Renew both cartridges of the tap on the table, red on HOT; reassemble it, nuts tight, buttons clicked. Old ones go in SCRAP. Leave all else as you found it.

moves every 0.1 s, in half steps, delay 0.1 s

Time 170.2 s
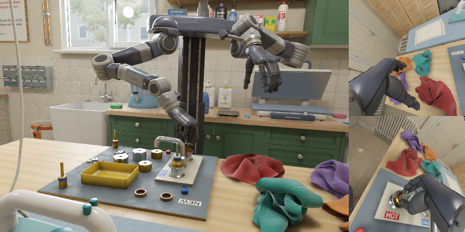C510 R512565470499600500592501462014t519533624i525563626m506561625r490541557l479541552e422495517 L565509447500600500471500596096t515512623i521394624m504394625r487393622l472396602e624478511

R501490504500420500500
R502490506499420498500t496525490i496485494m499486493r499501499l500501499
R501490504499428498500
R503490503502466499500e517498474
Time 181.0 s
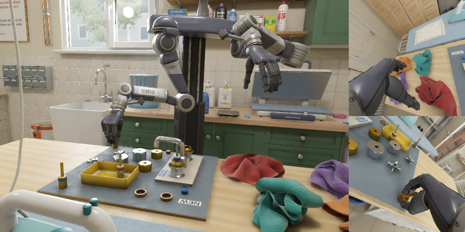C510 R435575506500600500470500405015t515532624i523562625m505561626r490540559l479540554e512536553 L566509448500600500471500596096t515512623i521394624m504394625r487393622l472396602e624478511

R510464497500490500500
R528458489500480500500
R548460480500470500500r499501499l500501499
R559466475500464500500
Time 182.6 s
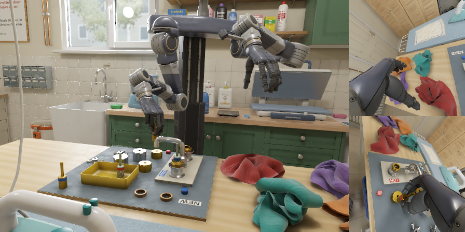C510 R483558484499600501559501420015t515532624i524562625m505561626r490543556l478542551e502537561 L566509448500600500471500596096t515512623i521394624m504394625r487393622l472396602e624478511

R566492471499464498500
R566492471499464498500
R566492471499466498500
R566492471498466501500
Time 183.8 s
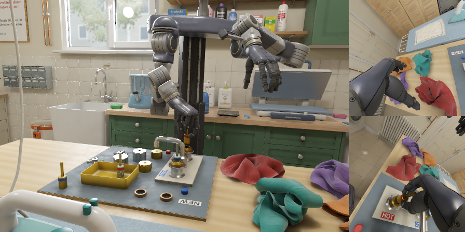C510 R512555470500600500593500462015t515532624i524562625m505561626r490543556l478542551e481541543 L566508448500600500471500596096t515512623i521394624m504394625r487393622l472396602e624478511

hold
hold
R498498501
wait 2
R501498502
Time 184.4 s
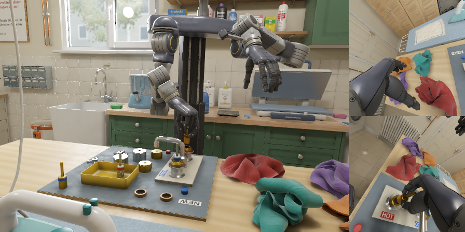C510 R512555470500600500592500462015t515532624i524562625m505561626r490543556l478542551e481541543 L566509448500600500471500596096t515512623i521394624m504394625r487393622l472396602e624478511

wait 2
R499510504497500497500t501522492i498487496m500489495
R497522505494500495500t501524491i498486495m500488494
R497526505
R499524504497502499500
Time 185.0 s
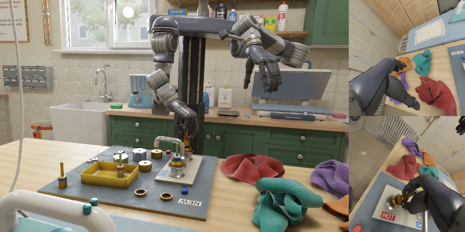C510 R512558470502600498592497462014t514532624i524561625m505561625r490543556l478542551e483541546 L566509448500600500471500596096t515512623i521394624m504394625r487393622l472396602e624478511

R501518504499516498500
R501510502500530500500
R501508502500538500500
R501508502500540500500
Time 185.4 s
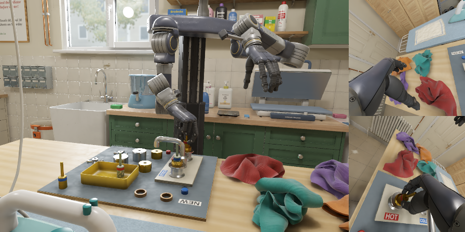C510 R512562470503600497586496449014t513532624i524560625m505561625r490543556l478542551e487541552 L566509448500600500471500596096t515512623i521394624m504394625r487393622l472396602e624478511

R501508502500538500500t503525490
R501508502498538501500e533492538
R501510502498538501500e536490539
R501510502500538500500e528488535
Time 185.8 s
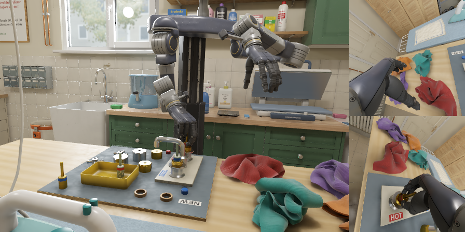C510 R512563471502600496567496426014t513532624i524561625m505561625r490543556l478542551e493539561 L566509448500600500471500596096t515512623i521394624m504394625r487393622l472396602e624478511

R501508502500538500500t504524491
R501508502500536500500
R501506502500522500500
hold
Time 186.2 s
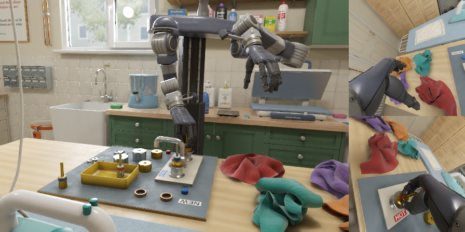C510 R512565471501600496547496412014t512532624i524560625m505561625r490543556l478542551e499536568 L566508448500600500471500596096t515512623i521394624m504394625r487393622l472396602e624478511

hold
R499508503t505519494i498491497m500490496
Rt502506499i499497499m500497499
Rt500499500i500501500m500501500
R499502503t500498500i500502500m500502500
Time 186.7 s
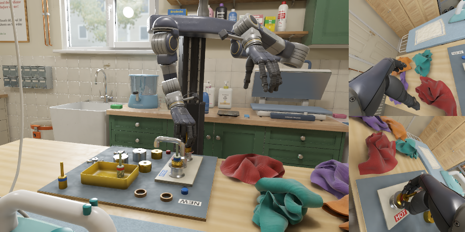C510 R512565471501600496544496410014t512532624i524560625m505562625r490543556l478542551e499536569 L566509448500600500471500596096t515512623i521394624m504394625r487393622l472396602e624478511

R499476503t500497500i500503500m500503500
R499446503500500500500t500496500i500504500m500504500
R500428500t501493500i500508500m500508500r500498504l501498503
R498426494t502494500m501506500r500499504l501497504
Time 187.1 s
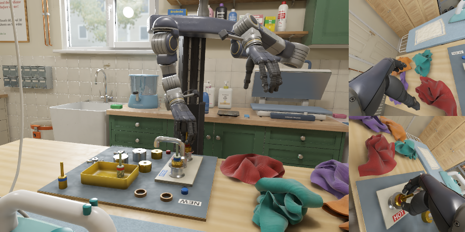C510 R512559470501600496544496410022t512528624i524564625m505565625r490543556l478542551e497537567 L566509447500600500471500596096t515512623i521394624m504394625r487393622l472396602e624478511

R491442465503498501500r500498507l500499503
R483464434t502499500r500500504l500499502
R475484409503498501500r500500503l500500502
R474494399504498499500r500500502
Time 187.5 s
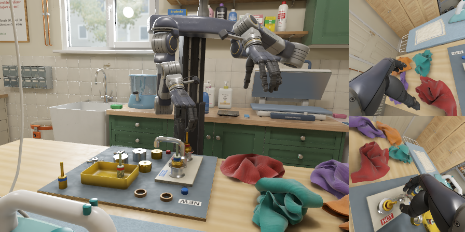C510 R510547463500600497544497410034t514522624i524571625m506571625r490541562l478540555e483541548 L566508448500600500471500596096t515512623i521394624m504394625r487393622l472396602e624478511

R474498399502498499500r500500502l501500502e431472394
R476500405500496500500r500500502
R481502426500498500500l500500502
R489500451r500499501l500500502
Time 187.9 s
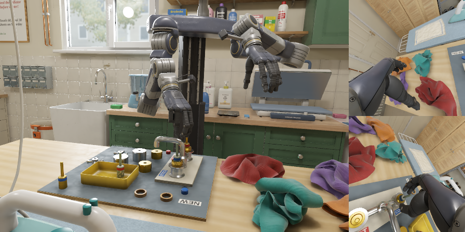C510 R505547441499600500546500411034t515522624i524571625m506571625r490541565l479540557e468536525 L565509447500600500471500596096t515512623i521394624m504394625r487393622l472396602e624478511

R495500477r500499501
hold
hold
R501500504
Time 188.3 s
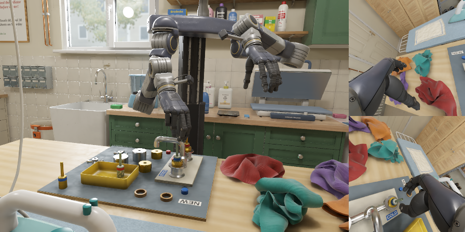C510 R503547434500600500546500411034t515522624i524571625m506571625r490540566l478540559e466533519 L565509448500600500471500596096t515512623i521394624m504394625r487393622l472396602e624478511

hold
hold
R501500504500498500500
hold
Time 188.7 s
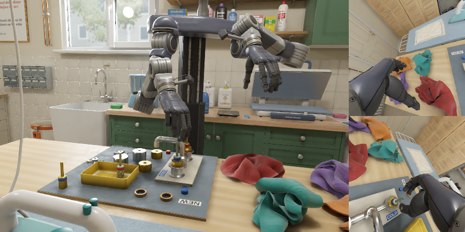C510 R503547434500600500546500411034t515522624i524571625m506571625r490540566l478540559e466533519 L565509448500600500471500596096t515512623i521394624m504394625r487393622l472396602e624478511

R501500504
hold
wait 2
R501522502
R499546503t500504500i499496500m500496500
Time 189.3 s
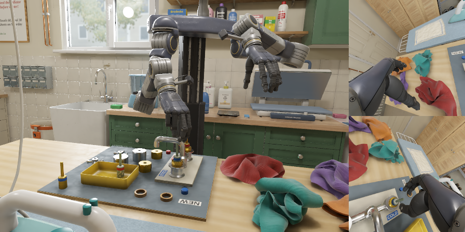C510 R503548434500600500547500412034t515522624i524571625m506571625r490540566l478540559e466534519 L565509448500600500471500596096t515512623i521394624m504394625r487393622l472396602e624478511

R499560503t500505500m500495500
R501564502500502500500i500495500m500495500
R501552504t500504500i500496500m500495500
R501534504t500504500i500496500m500495500
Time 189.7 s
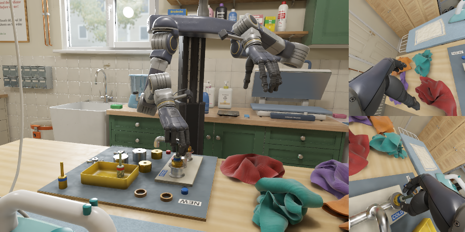C510 R503561434500600500546501411024t515527624i524566625m506566625r490540566l478540559e469536525 L565509448500600500471500596096t515512623i521394624m504394625r487393622l472396602e624478511

R501518502t500504500i500495500m500495500
R501508502t500504500i500495500m500500499
Rt500499500i500495500m500501500
Rt500502500i500499500m500498500
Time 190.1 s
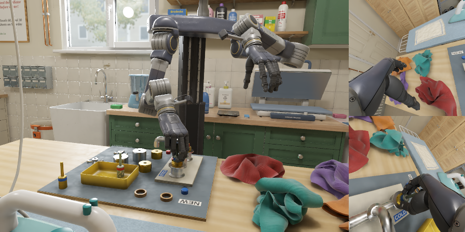C510 R503565434500600500546500411018t515529625i524562626m506563625r490540566l478540559e470537527 L566508448500600500471500596096t515512623i521394624m504394625r487393622l472396602e624478511

Rt501513497i499494498m500493498r500500498l501500499
Rt502524492i498489496m499488496r500500497l500500497
Rt503531487i497485494m499486494r500500497l501500497
Rt503530488r500500497
Ri497484494m500485494r500500497l501501498
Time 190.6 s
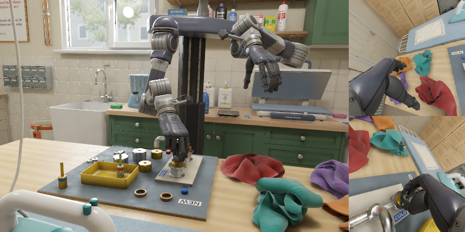C510 R503565434500600500546500411015t515532624i524561626m506562625r490540563l479540556e470537527 L566509448500600500471500596096t515512623i521394624m504394625r487393622l472396602e624478511

Rr500500497l500500498
R499500503500496500500r500500497l500500498
R499498504500472500500r500501497l500500498
R499498504502448499500
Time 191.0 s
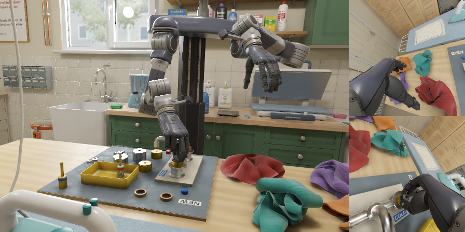C510 R503565434500600499550500413014t516532624i524561626m507562625r490540560l479540554e470537527 L566509448500600500471500596096t515512623i521394624m504394625r487393622l472396602e624478511

R499496504502430499500i497483493r500501498l500501498
R501494504500420500500
R501492504500416500500t496527488m499487494r500501498e459456431
R502490506500414500500e465448423
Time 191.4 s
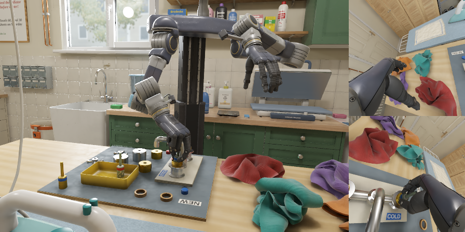C510 R503565433500600500587500450013t521532624i525561626m506560625r490541557l478541552e464532519 L565509447500600500471500596096t515512623i521394624m504394625r487393622l472396602e624478511

R500490506500414500500
R501490504500418500500t494527489r499502499l500501499
R501488504500424500500
R501488504500440500500
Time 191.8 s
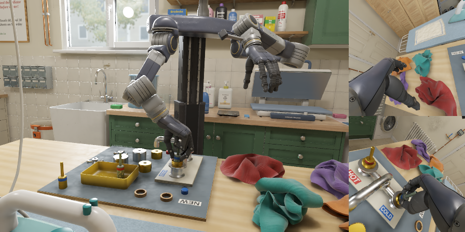C510 R503564434500600500599500511012t520533624i525560625m506560625r490543556l478542551e459522503 L565509447500600500471500596096t515512623i521394624m504394625r487393622l472396602e624478511

R501488502500490500500
R501490502500540500500t495528488i496486494
R499490504500568500500
R501488504498578501500m500484493
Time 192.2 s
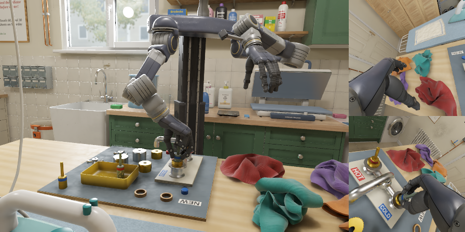C510 R503563434500600500600500507013t514533624i524559625m506563626r490543556l478542551e459520500 L565509447500600500471500596096t515512623i521394624m504394625r487393622l472396602e624478511

R503486501498582501500t502527489i497487495m500482492e504542566
R502486499498578501500t505526490m499481491e510536558
R501480497498550501500t508526490i498490496m498480490
R500474500
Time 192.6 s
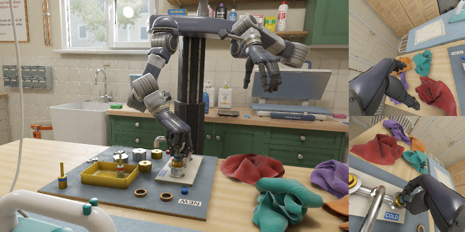C510 R503562434500600500590500456012t508533623i524556624m508564627r490543556l478542551e460530515 L565508448500600500471500596096t515512623i521394624m504394625r487393622l472396602e624478511

R500472500500502500500t510527489
R501476502
R502484506t511527489
R502494506
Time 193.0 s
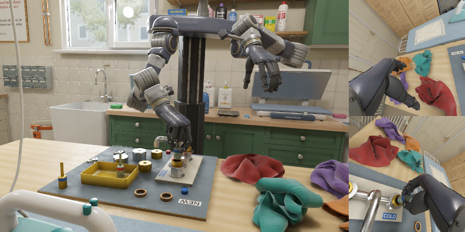C510 R503557434500600500586500449012t509533624i524556624m508564626r490543556l478542551e460530515 L565509447500600500471500596096t515512623i521394624m504394625r487393622l472396602e624478511

hold
hold
R477486501t508524491i497491497m498484493
R451472497498500501500t508522492m498485493
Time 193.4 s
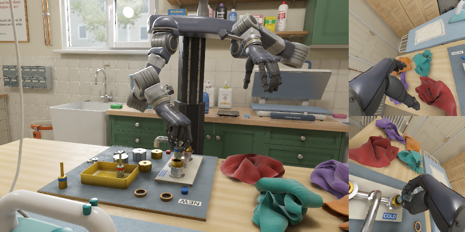C510 R503556434500600500586500450013t513532624i525558624m508564626r490543556l478542551e460529515 L565509448500600500471500596096t515512623i521394624m504394625r487393622l472396602e624478511

R427462494496502499500t507520493i497492497m498486493
R412460494496502499500t504519493m499486493
R403460491t501518494m499487494
R401464492498500501500t499517494m500489495e459472490
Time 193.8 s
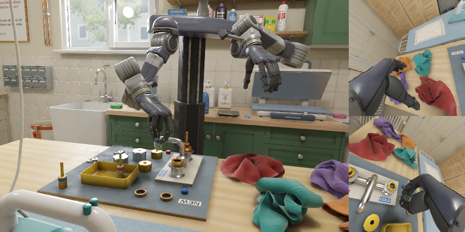C510 R485549432500600497586499448013t519532624i524559625m506562625r490543556l478542551e455527514 L565509448500600500471500596096t515512623i521394624m504394625r487393622l472396602e624478511

R400474490496500501500i499492497e460472492
R398486490496502501500t498517494e465474494
R401506492496502501500e472478496
R407526492496502501500i498493498e479482498
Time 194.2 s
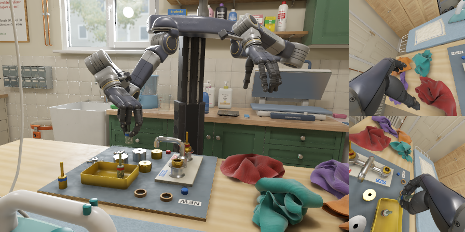C510 R463544429500600495585498448013t518531624i524558625m506561625r490543556l478542551e447522513 L565509447500600500471500596096t515512623i521394624m504394625r487393622l472396602e624478511

R427556494496502501500i498494498e490494503
R449578497496500501500e500504506
R471586501496500501500t498517495m499490496
R488580502
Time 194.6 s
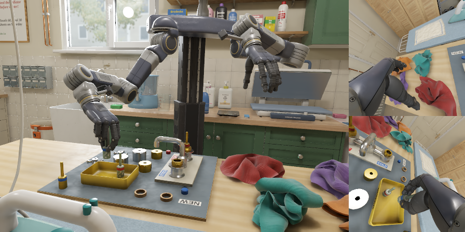C510 R448558428500600493585496447014t518531624i524559625m506561625r490543556l478542551e444520514 L565509448500600500471500596096t515512623i521394624m504394625r487393622l472396602e624478511

R499556503498502501500
R503532503t499513496i499495498m500492496
R503514503t500504499i500498500m500497499
R501504502t500499500i500501500m500501500
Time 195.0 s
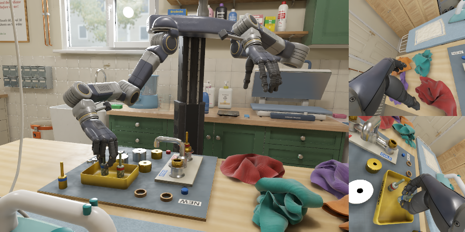C510 R447570427500600492585496447014t516531624i523559625m505562625r490543556l478542551e447523515 L565509447500600500471500596096t515512623i521394624m504394625r487393622l472396602e624478511

Rt500498500i500502500m500502500
Rt500497500i500504500m500503500
Rt500496500i500506500m500504500
R503498503t500493500i500509500m501507500r500499502l500499501
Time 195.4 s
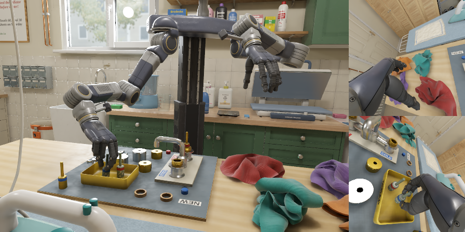C510 R447570427499600492584496447020t516528625i524562625m505565626r490543556l478542551e447523515 L565509448500600500471500596096t515512623i521394624m504394625r487393622l472396602e624478511

Rt499495500i500508501r500498506l501498505
Rr500498504l500498504
Ri500502500r500498506l501499506
Rr500499505l501499504
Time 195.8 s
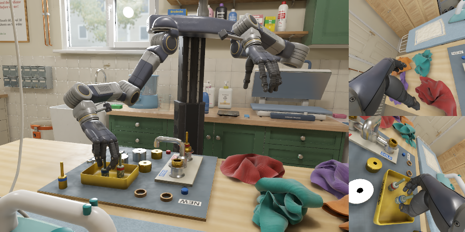C510 R447570427499600492584496447033t516523625i524570626m506571626r490541560l478540555e447523515 L565509448500600500471500596096t515512623i521394624m504394625r487393622l472396602e624478511

Rl501499504
Rr500500502l500500502
Rl500500501
Rr500500501
R501488502
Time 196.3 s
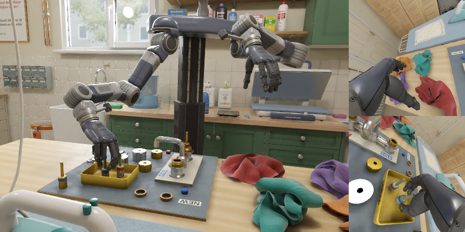C510 R447570427499600492584496447034t516522625i524571625m506571626r490540565l478539560e447523515 L565509448500600500471500596096t515512623i521394624m504394625r487393622l472396602e624478511

R501462502
R499442503500502500500
R496442501500510500500
R491454499502520499500
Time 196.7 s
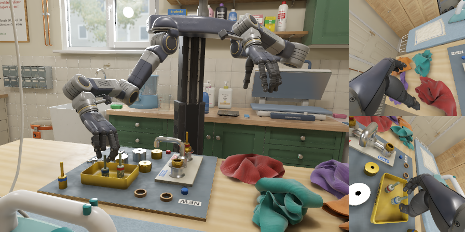C510 R447562427499600492584496445034t516522625i524571625m506571626r490540566l478539560e446522515 L565509447500600500471500596096t515512623i521394624m504394625r487393622l472396602e624478511

R481470492501530497500
R472482486501536497500
R468490485504536499500
R465494484504536499500e493494498
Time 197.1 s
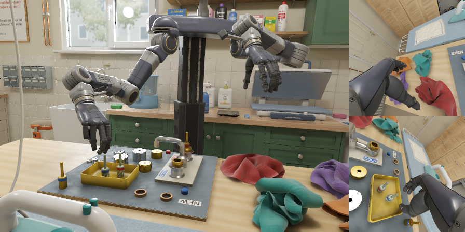C510 R442556425499600493569496427034t516522625i524571625m506571626r490540566l478539560e446522516 L565509448500600500471500596096t515512623i521394624m504394625r487393622l472396602e624478511

R467496483501538497500e494494500
R465496484502538499500
R465498484502536499500
R465498484502536499500
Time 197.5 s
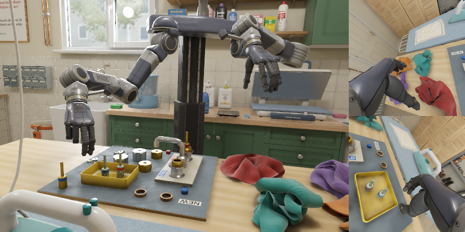C510 R434556421499600496546497411034t516522625i524571625m506571626r490540566l478539560e444521515 L565508448500600500471500596096t515512623i521394624m504394625r487393622l472396602e624478511

R467500483502538499500
R467502483502538499500
R468502485502536499500
R466502486502536499500
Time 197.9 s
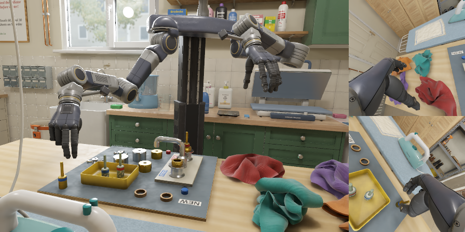C510 R426557416499600499519499402034t516522625i524571625m506571626r490540566l478539560e445520514 L565509447500600500471500596096t515512623i521394624m504394625r487393622l472396602e624478511

R469502487502534499500
R475500489500526500500
R490498495
R499498503500504500500
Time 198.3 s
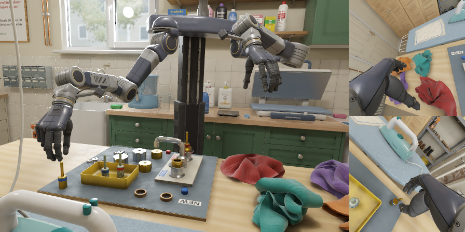C510 R420557413500600500497500400034t516522625i524571625m506571626r490540566l478539560e445519511 L565509447500600500471500596096t515512623i521394624m504394625r487393622l472396602e624478511

R501498504
hold
R503508503
R503528503
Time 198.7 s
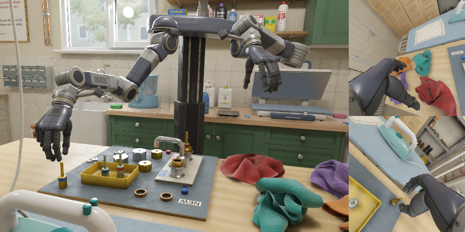C510 R419558413500600500496500400034t516522625i524571625m506571626r490540566l478539560e445518511 L565509448500600500471500596096t515512623i521394624m504394625r487393622l472396602e624478511

R503548503
R503560503
R503558501t499506500i500495500m500494500
R501546502
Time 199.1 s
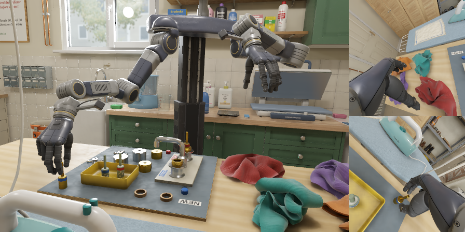C510 R420569413500600500496500400033t515522625i524571625m506571626r490540566l478539560e447520512 L565509447500600500471500596096t515512623i521394624m504394625r487393622l472396602e624478511

R501528504t500506500i500495500m500494500
R501512504t500505500i500495500m500494500
Rt500505500i500495500m500494500
Rt500505500i500495500m500494500
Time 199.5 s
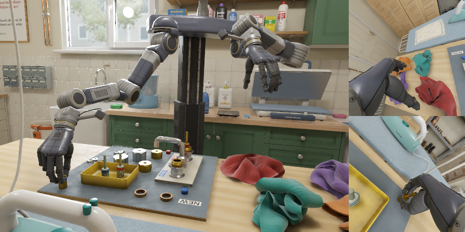C510 R420575413500600500496500400019t515529625i524564625m506563626r490540566l478539560e448521511 L565509448500600500471500596096t515512623i521394624m504394625r487393622l472396602e624478511

Rt500503499i500499500m500498499
Rt501510497i499497499m500496497r500500499l501500499
Rt501516495i499494498m500493496r500500497l501500497
Rt502519494i499492497m500491496
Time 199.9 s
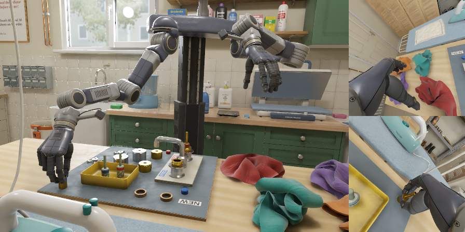C510 R420575413500600500496500400016t515531625i524563626m506562626r490540565l479539559e448521511 L565509447500600500471500596096t515512623i521394624m504394625r487393622l472396602e624478511

R503498503r500500497l501500497
Rt501518494i498491497m499490496r500500497l501501497
hold
Rr500500497l500500498
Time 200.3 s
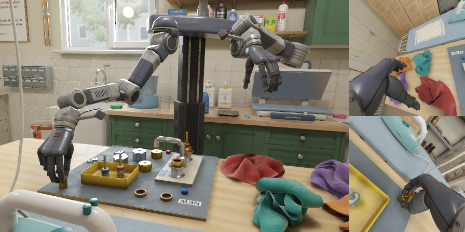C510 R420575413500600500496500400015t515531624i524562625m506561625r490540561l479540555e448521511 L565509448500600500471500596096t515512623i521394624m504394625r487393622l472396602e624478511

Rl500500498
R501494502r500501497l500500498
hold
hold
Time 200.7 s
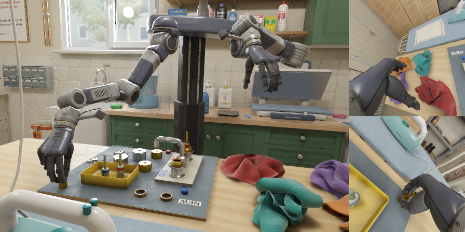C510 R420575413500600500496500400015t515531624i523562625m506561625r490540558l479540553e448521511 L565509447500600500471500596096t515512623i521394624m504394625r487393622l472396602e624478511

Rr500501499l500501499
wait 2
R503478503500496500500r499501499l500501499
R506454505500492500500
R519430507498482501500e482490504
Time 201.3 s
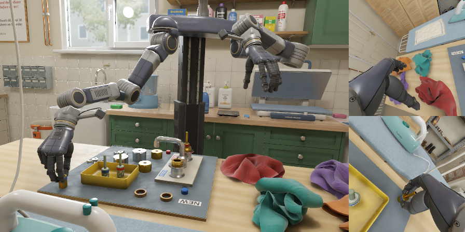C510 R420573413500600500497500400015t515531624i523562625m506561625r490542557l478541551e448521511 L565509447500600500471500596096t515512623i521394624m504394625r487393622l472396602e624478511

R540418513500470500500
R560424519500464500500
R579438523500462500500
R592454525502462499500
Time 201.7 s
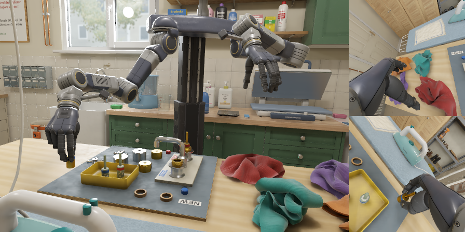C510 R427558415500600499517500401015t515532624i523562625m506561625r490542556l478542551e445520513 L565508448500600500471500596096t515512623i521394624m504394625r487393622l472396602e624478511

R596464526502462499500
R599474527500462500500
R601482527499462498500
R601486527501462497500e510508499
